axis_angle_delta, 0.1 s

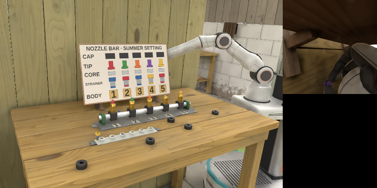R 897 -61 17, 41 -16 -90, 55 83 11, 1, tips 24 50 155, 26 81 157, 9 64 89, -14 60 80, -31 59 72. Base. Camera 1188 1381 467, -22 -93 -29, -98 21 5

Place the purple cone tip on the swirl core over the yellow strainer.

position: -1.4 -1.4 0.5; rotation: -0.48 -0.51 -0.71 3.5; gripper: 0.1; thumb: 0.1 0.7 -0.3; index: 0.1 -0.6 -0.3; middle: 0.0 0.0 0.0; ring: 0.0 0.0 0.0; little: 0.0 0.0 0.0
base: 0.0 0.0 0.0
